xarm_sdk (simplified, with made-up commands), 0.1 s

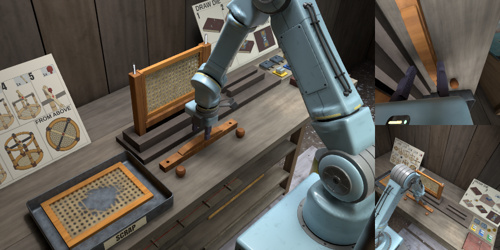R 488 6 61, 0 1 -100, -100 0 0, 44. Base. Camera -98 618 779, 58 -52 -63, -67 -74 0
arm.set_servo_cartesian([488.1, 6.4, 60.7, -179.9, 0.4, -90.2])
arm.set_gripper_position(522)
base.move(0.0, 0.0, 0.0)

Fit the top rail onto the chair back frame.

arm.set_servo_cartesian([488.8, 5.7, 53.7, -179.9, 0.4, -90.2])
base.move(-0.1, -0.1, 0.0)
